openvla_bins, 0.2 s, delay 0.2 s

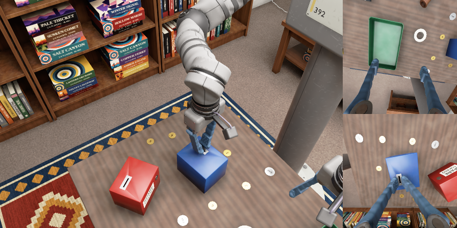R 83 86 827, 3 65 76, -74 53 -42, 10. L 316 215 633, 3 65 76, -55 -63 56, 124. Camera 790, -3 -65 -76

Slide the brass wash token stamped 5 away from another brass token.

123 122 127 129 119 116 4 128 128 128 128 128 128 255
